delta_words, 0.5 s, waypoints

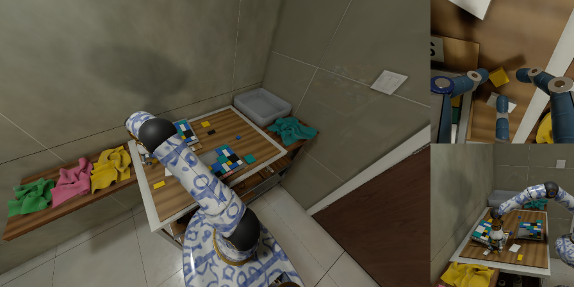R -350 656 482, 0 100 1, -98 0 -21, 42, tips 0 -29 147, 25 15 147, -25 15 147. Base. Head -30 48. Camera 710, 0 74 67, 100 0 0

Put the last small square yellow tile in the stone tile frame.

R left 4 down 30 near 2 tipaway 0i500500500m500500500 E501500
